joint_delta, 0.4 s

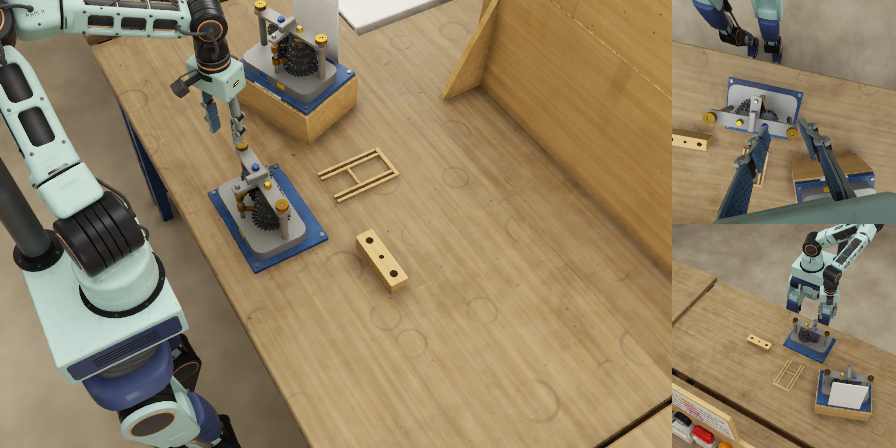R joints -102 53 -90 119 57 73 141, 342 246 259, 0 1 -100, -46 89 1, 50. Torso joints 451. Base. Camera 46 -723 1301, 29 50 -81, 87 -50 0

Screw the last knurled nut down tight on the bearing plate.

R483492483513485504501500 B500500500
